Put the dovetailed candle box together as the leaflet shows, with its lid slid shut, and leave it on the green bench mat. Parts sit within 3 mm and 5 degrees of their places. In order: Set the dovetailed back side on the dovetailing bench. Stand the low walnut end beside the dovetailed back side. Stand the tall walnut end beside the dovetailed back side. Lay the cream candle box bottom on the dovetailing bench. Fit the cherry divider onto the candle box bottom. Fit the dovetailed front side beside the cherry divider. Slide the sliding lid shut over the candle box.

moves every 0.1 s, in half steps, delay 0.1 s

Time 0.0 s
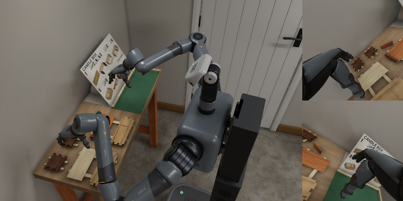C544 R449735530499600500409499542096t517487622i529606624m506607625r482607621e555691558 L409733428500600500591500458096t517513622i529394623m506393625r482393621e463740353

hold
R500494500 L500494500
R500482500e500482500 L500482500e500482500
R500466500e500464500 L500466500e502466500
R502454500e500454500 L502454500e500454500
R502448498e500454500 L502448500e496452502
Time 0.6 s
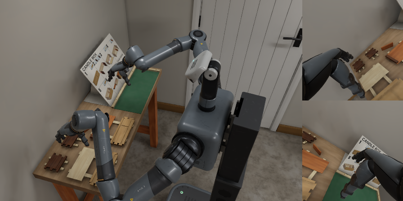C544 R449728530499600500409499542096t517487622i529606624m506607625r482607621e555685558 L409726429500600500591500458096t517513622i529394623m506393625r482393621e463733353

R500450500e500456500 L500450500e498456502
R500454500e500456500 L500454500e498456500
R500462500e500460500 L500462500e500460498
R500464500e500464500 L500464500e502462500
R500472500e500464502 L500472500e506466496
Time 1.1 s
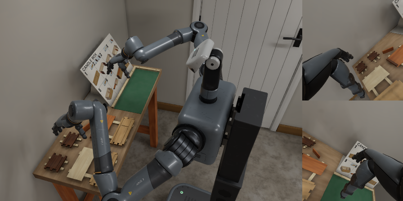C544 R449716530499600500409499542096t517487622i529606624m506607625r482607621e555673558 L409714429500600500591500458096t517513622i529394623m506393625r482393621e462721353

R500486500e500476500 L500486500
hold
L500500500
hold
hold
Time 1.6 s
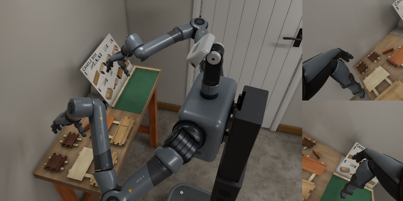C544 R448714530499600500409499542096t517487622i529606623m506607625r482607621e555670558 L409712429500600500591500458096t517513622i529394623m506393625r482393621e463719353

hold
B500500497
B500500491
B500500483
B500500475
R504500504 B500500469
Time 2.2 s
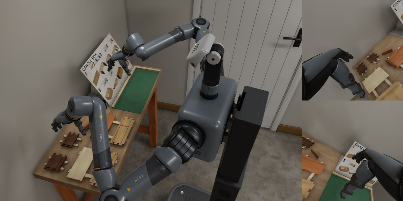C544 R452714534499600500411499545096t517487622i529606623m506607625r482607621e561670558 L409712433500600500589500455096t517513622i529394623m506393625r482393621e460719357

L502498504 B500500463
B500500457
B500500451
B500500446
B500500441
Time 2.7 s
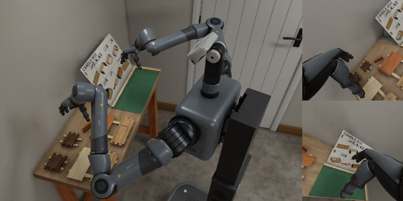C544 R470714550499600500419499558096t517487622i529606623m506607625r482607621e583670556 L412712458500600500581500441096t517513622i529394623m506393625r482393621e449719375

L502500502 B500500436
B500500431
R502498500 B500500427
R502498500 B500500424
B500500421
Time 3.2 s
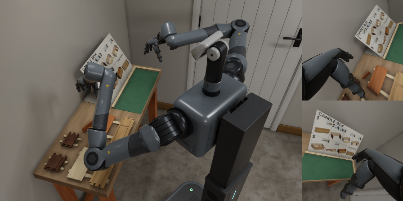C544 R504714569500600500436499577096t517487622i529606623m506607625r482607621e616670546 L425712495500600500563500423096t517513622i529394623m506393625r482393621e439719407

R502500500 B500500419
B500500417
B500500416
B500500415
B500500416
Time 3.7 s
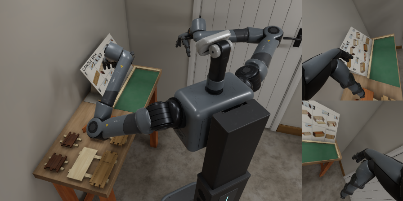C544 R551714580500600501463499593096t517487622i529606623m506607625r482607621e650670523 L452712534500600500536500407096t517513622i529394623m506393625r482393621e438719446

B500500417
B500500418
B500500419
B500500422
B500500425
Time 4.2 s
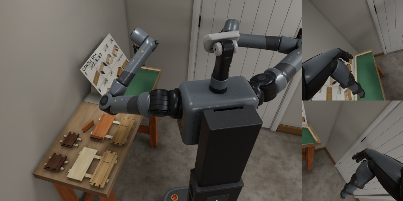C544 R598714576500600501494499600096t517487622i529606623m506607625r482607621e675670491 L490712562500600500506500400096t517513622i529394623m506393625r482393621e449719483

B500500429
B500500432
B500500437
B500500442
B500500448
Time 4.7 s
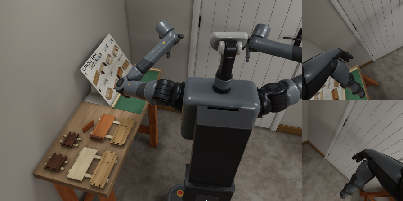C544 R635714561500600501520499598096t517487622i529606623m506607625r482607621e687670461 L527712576500600500480500402096t517513622i529394623m506393625r482393621e467719509

R498498500 B500500454
B500500460
L496500500 B500500465
R498500500 B500500472
B500500479
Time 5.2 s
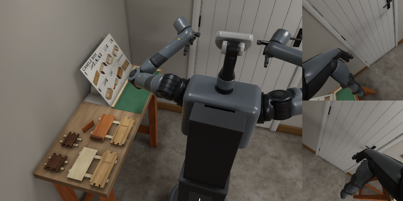C544 R655714548500600501535499594096t517487622i529606623m506607625r482607621e690670442 L550712580500600500464500407096t517513622i529394623m506393625r482393621e479719522

B500500486
R496500502 L496500500 B500500492
B504500498
B514500500
B528500501
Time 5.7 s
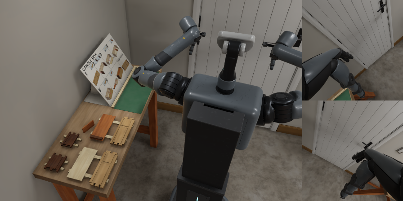C544 R659713545500600501539499592096t517487622i529606623m506607625r482607621e691670441 L556712580500600500461500408096t517513622i529394623m506393625r482393621e483719526

B541500500
B550500500
B554500500
B552500500
B546500500
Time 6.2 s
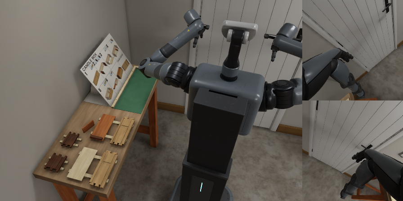C544 R669714569500600500539500592096t517487622i529606623m506607625r482607621e701670465 L566713605500600500461500408096t517513622i529394623m506393625r482393621e493719550

B536500500
B522500500
hold
B500500504
B499500511
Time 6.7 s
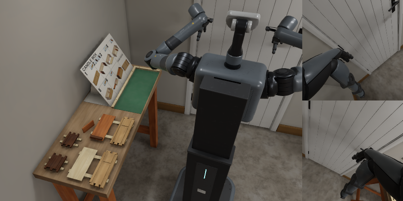C544 R675715582500600500539500592096t517487622i529606623m506607625r482607621e706670475 L571713617500600499461499408096t517513622i529394623m506393625r482393621e497719560

B500500520
B500500528
B500500534
R498500504 B500500539
R496498498 L496498496 B500500544
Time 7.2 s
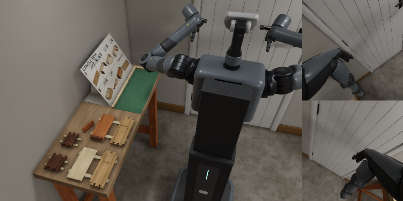C544 R663714590500600501530500595096t517487622i529606623m506607625r482607621e704670489 L557713616500600500470500405096t517513622i529394623m506393625r482393621e487719551

B500500551
L498498498 B500500556
B500500561
R498500502 B500500566
L498500498 B500500571
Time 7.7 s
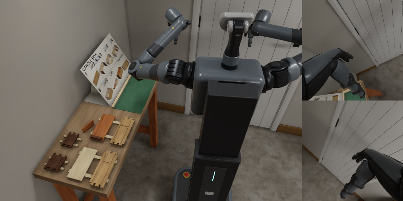C544 R635714605500600501509499600096t517487622i529606623m506607625r482607621e695670516 L526712608500600500490500400096t517513622i529394623m506393625r482393621e470719529

B500500575
B500500577
B500500579
R500500500 L500500500 B500500582
B500500584
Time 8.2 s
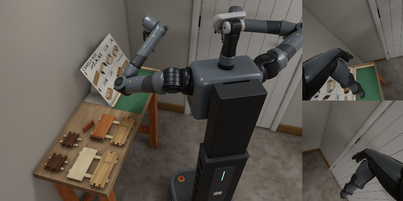C544 R592714616500600501480499598096t517487622i529606623m506607625r482607621e675670549 L487712587500600500519500402096t517513622i529394623m506393625r482393621e456719495

B500500584
B500500584
B500500584
B500500583
B500500581
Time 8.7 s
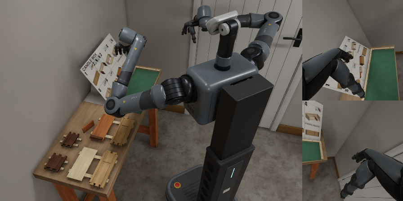C544 R543714613500600501450499587096t517487622i529606623m506607625r482607621e643670576 L452712552500600500549500413096t517513622i529394623m506393625r482393621e452719456

B500500579
B500500577
B500500574
B500500569
B500500564
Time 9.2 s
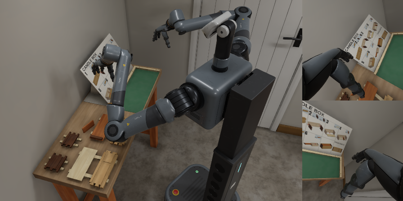C544 R502714597500600500427499569096t517487622i529606623m506607625r482607621e609670590 L432712513500600500572500431096t517513622i529394623m506393625r482393621e460719421

B500500559
L502498502 B500500554
B500500548
R502500502 B500500542
B500500536
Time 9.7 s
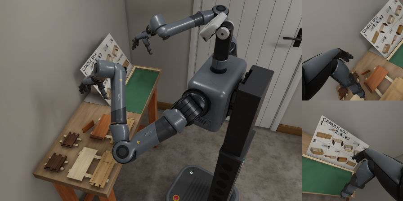C544 R478714580499600500416499554096t517487622i529606623m506607625r482607621e587670594 L426712484500600500584500446096t517513622i529394623m506393625r482393621e469719402

L502500502 B500500530
B500500523
R502500502 B500500516
R504500502 L500500504 B500500509
hold
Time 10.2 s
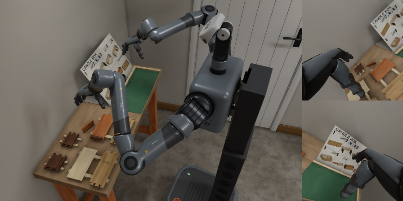C544 R466714569499600500410499544096t517487622i529606623m506607625r482607621e573670594 L425712468500600500590500455096t517513622i529394623m506393625r482393621e476719391

hold
hold
hold
hold
hold
Lr500505501
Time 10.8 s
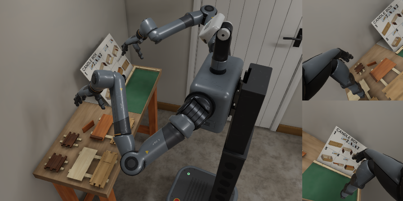C544 R466714569499600500410499544096t517487622i529606623m506607625r482607621e573670594 L425712468500600500590500456096t517513622i529394623m506393625r482393621e476719391

Lr502527499
Lr505559478
Lr504558453
Lr502533450
hold
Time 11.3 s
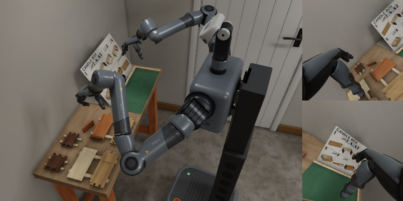C544 R466714569499600500410499544096t517487622i529606623m506607625r482607621e574670594 L425712468500600500590500456096t517513622i529394623m506393625r487460578e476719391

Lr500500490
Lr500500497
hold
Rr500495501
Rr502473499
Rr505441478
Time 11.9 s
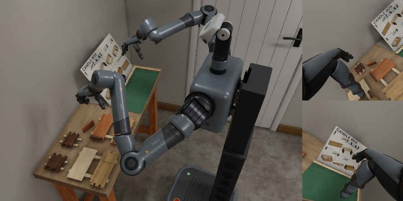C544 R466714569499600500410499544096t517487622i529606623m506607625r483597622e574670594 L425712468500600500590500456096t517513622i529394623m506393625r487460567e476719391

Rr504443453
Rr502468449
hold
Rr500499490
Rr500500498
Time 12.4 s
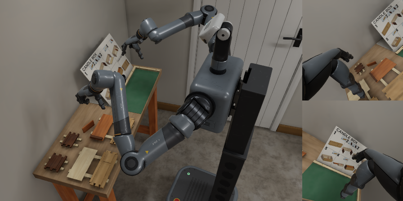C544 R466714569499600500410499544096t517487622i529606623m506607625r487540568e573670594 L425712468500600500590500456096t517513622i529394623m506393625r487460567e476719391

R498502498t500504501i500496501m500496500r500500499 L502504502t500496501i500504501m500504500
R492506490500500496500t500510502i499491501m500490500 L508512504m500505500
R483512480498498492500t500510501i499488501m500488500 L516524510500498500500i500504501m500505500
R471518467496498488500t500512501i499488500m500488500 L526544517500494500500t500498501
R459528455494498484500t500512500i499489500m500488500 L535562523500492502500
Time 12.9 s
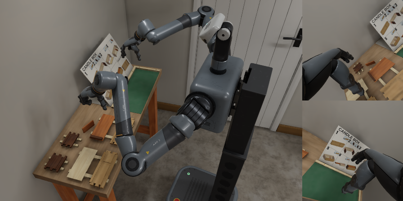C544 R463717565505600498410505543078t517499624i528592625m506594625r487540567e566672593 L428718470500600500591500458094t517509623i529399625m506399625r487460567e478722390

R450534445493496480500t500511500i499489500m500488500 L541572527500492502500
R446538439493494476500t500511500i499489500m500488500 L547578531500492500500
R444538436493496476500t500503500i500499500m500499500 L549580531502492500500
R444538436493496478500t501515499i500494500m500494499r500500498e411510452 L547580531502492500500
R446538437493496478500t500501500i500496500m500496500r500499500 L547580529500492500500
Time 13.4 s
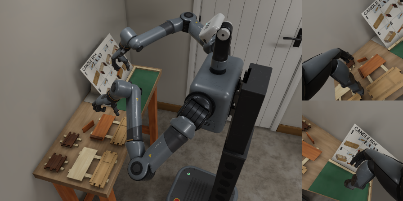C544 R449727548527596492412527538051t517514624i527581625m506582624r487540566e540676584 L441739478499600501594501465092t517508623i529399625m506399625r487460567e485731390

R446538437493496478500t500503500r500500501 L547580529500494502500
R446540437491496478500t500511498i499493499m500494499r500500499 L541584527500494502500
R448538441491496480500t500501500i500500499m500499500r500501500 L533586521500494500500
R453534447493496482500i500502500 L522582513
R461526457496496486500r500500501 L514570508502498500500
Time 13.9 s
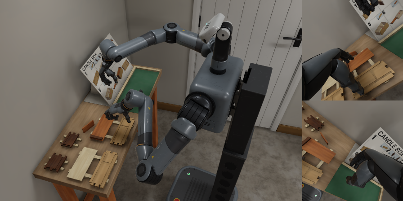C544 R436736533545588487418547533038t517521623i526575624m506575624r487540566e522680568 L450760485498600500595502470092t517508623i529399625m506399625r487460567e491738391

R473518471498498490500m500501500 L506548504
R488508484 L502526502500500500500
R496502494500500500500 L502510500
hold
hold
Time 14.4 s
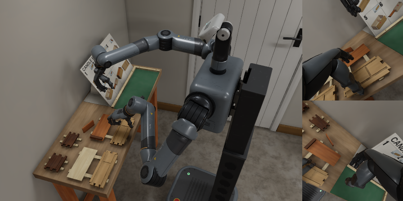C544 R432739527551585487421553530044t517517624i526577625m506577624r487540567e514683554 L451769485498600500596502471092t517508623i529399625m506399625r487460567e495740390

L500500500
hold
hold
R500500502
hold
L500502500
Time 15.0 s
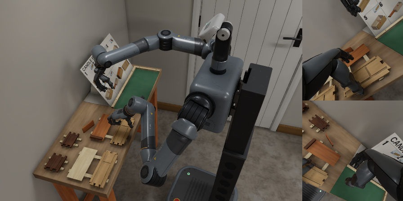C544 R432739527551585487421553531044t517517624i526577625m506577624r487540567e514683554 L451769485498600501596502471092t517508623i529399625m506399625r487460567e495740390

L500512500e498496496
L502524500
L502540502
L502550502
L502548502
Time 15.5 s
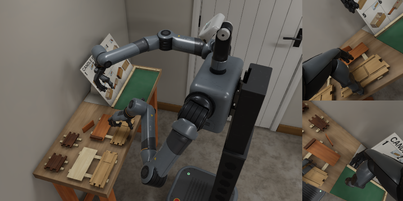C544 R432739527551585487421553530044t517517624i526577625m506577624r487540567e514683554 L452776486498600500596502471092t517508623i529399625m506399625r487460567e496741390

L502540502
L502530500
L500518498
hold
hold
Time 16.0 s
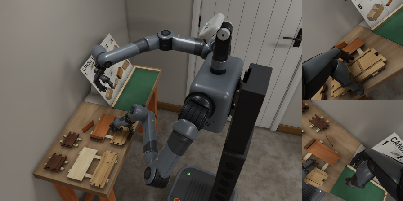C544 R432739527551585487421553530044t517517624i526577625m506577624r487540567e514683554 L452785486498600500596502471092t517508623i529399625m506399625r487460567e499743390

hold
L500500500
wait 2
Lt500498500i500501500m500502500
Lt500495500i500505500m500505500
Lt500495500m500505500
Lt500496500i500504500m500505500
Lt500496500i500504500m500505500
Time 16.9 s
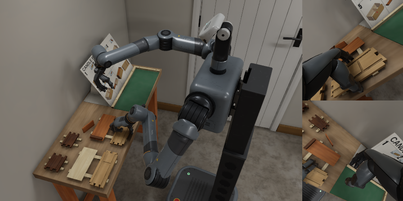C544 R432739527551585487421553530044t517517624i526577625m506577624r487540567e514683554 L452785486498600501596502471081t517502624i528404625m506404625r487460567e499743390

Lt499495500i500504500m500505500
Li500504500m500505500
Lt500496500i500504500m500505500
Lt501500500i500499500m500501500
Lt501488501i500504501m500505500r500499498
Lt501473499i499511500m500512499r500500497
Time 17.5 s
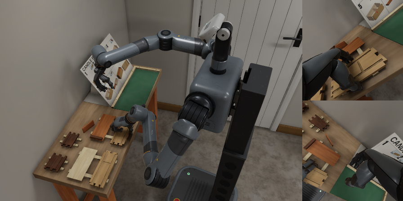C544 R432739527551585487421553530044t517517624i526577625m506577624r487540567e514683554 L452785486498600501596502471073t517498624i528408625m506409625r487460567e499743390

Lt502460495i499519499m500518497r500500497
Lt502462495m500519497r500500497
Lt502462494i499519499m500520497r500500497
Lt503462494r500500497
Lr500500497
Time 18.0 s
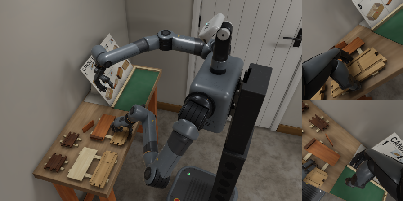C544 R432739527551585487421553530044t517517624i526577625m506577624r487540567e514683554 L452785486498600500596502471069t516496624i528410625m506409624r487460562e499743390

hold
L500498500r500499497
L500488500
L500474500
L500448502r500499499
L498422506502500504500e478486503
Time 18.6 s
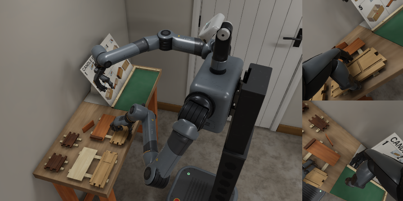C544 R432739527551585487421553530044t517517624i526577625m506577624r487540567e514683554 L452781486498600500596502471069t516496624i528410625m506409624r487459558e497742390

L496420514506500514500e478488505
L493430524511500526500
L491454530511500532500
L489474532513500534500
L489486532513500534500
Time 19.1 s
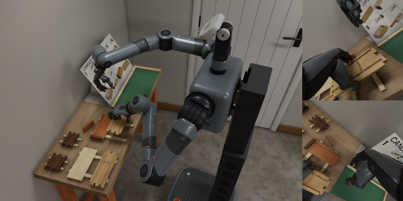C544 R432739527551585487421553530044t517517624i526577625m506577624r487540567e514683554 L450764491481598507594520471069t516496624i528410625m506409624r487458557e494741392

L489490532513500534500
L487490534513500536500t505462494r500499499
L487490532513500536500
L489490532513500534500e496504514
L489490532515500534500
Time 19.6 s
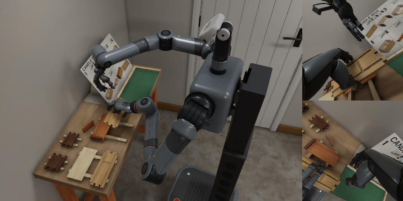C544 R432739527551585487421552530044t517517624i526577625m506577624r487540567e514683554 L445760501448583519580555476069t517496624i528410625m506410624r486457556e495744397

L487490532515502536500
L487490532513500536500
L487490532513500532500
L489492530513500530500
L493494522509500524500
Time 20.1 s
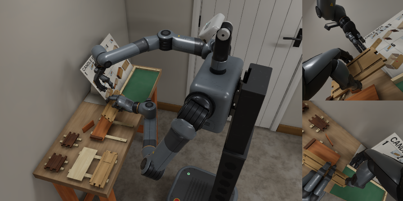C544 R432739527551585487421552530044t517517624i526577625m506577624r487540567e514683554 L440757510425560529558580485069t517496624i528410625m506410624r486457556e494746404

L496496512504500514500
L498498506502502506500
L500498502
hold
hold
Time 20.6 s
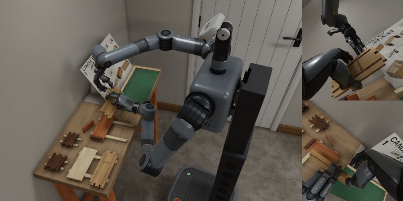C544 R432739527551585487421553530044t517517624i526577625m506577624r487540567e514683554 L439756513420551531550586487069t517496624i528410625m506410624r486457556e493746406

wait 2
Lt502462494
L500500498
hold
L500498498
hold
